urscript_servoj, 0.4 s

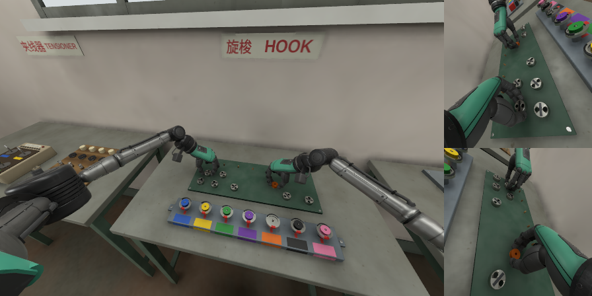R joints 55 36 -58 82 74 -57 -26, 556 -94 26, -1 1 -100, 52 85 0, 19, tips 15 28 125, 24 61 126, 6 63 126, -10 40 66, -22 40 59. L joints 62 43 -64 72 98 -62 -58, 562 186 27, 1 0 -100, -28 96 0, 24, tips 15 -25 125, 24 -64 126, 6 -65 127, -10 -40 66, -21 -39 59. Torso joints 278. Base. Camera 126 19 525, 76 18 -62, 21 -98 -2
servoj([0.9665, 0.6230, -1.0138, 1.4361, 1.2921, -0.9962, -0.4515]) # right
rq_move(205) # right
set_thumb([0.015, 0.028, 0.125]) # right
set_index([0.024, 0.061, 0.126]) # right
set_middle([0.006, 0.063, 0.126]) # right
set_ring([-0.010, 0.040, 0.066]) # right
set_little([-0.022, 0.040, 0.059]) # right
servoj([1.0824, 0.7469, -1.1120, 1.2515, 1.7029, -1.0839, -1.0181]) # left
rq_move(190) # left
set_thumb([0.015, -0.025, 0.125]) # left
set_index([0.024, -0.064, 0.126]) # left
set_middle([0.006, -0.065, 0.127]) # left
set_ring([-0.010, -0.040, 0.066]) # left
set_little([-0.021, -0.039, 0.059]) # left
set_torso([0.278])
set_base([0.000, 0.000, 0.0000])

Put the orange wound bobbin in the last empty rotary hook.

servoj([0.9900, 0.6456, -0.9978, 1.4915, 1.2990, -1.0376, -0.4240]) # right
rq_move(247) # right
set_thumb([0.016, 0.042, 0.120]) # right
set_index([0.023, 0.055, 0.123]) # right
set_middle([0.006, 0.058, 0.123]) # right
set_ring([-0.010, 0.040, 0.063]) # right
set_little([-0.021, 0.040, 0.056]) # right
servoj([1.1096, 0.7756, -1.0963, 1.3056, 1.7042, -1.1255, -0.9791]) # left
rq_move(233) # left
set_thumb([0.017, -0.040, 0.121]) # left
set_index([0.023, -0.057, 0.124]) # left
set_middle([0.006, -0.060, 0.124]) # left
set_ring([-0.010, -0.040, 0.063]) # left
set_little([-0.020, -0.039, 0.056]) # left
set_base([0.000, 0.000, -0.0002])
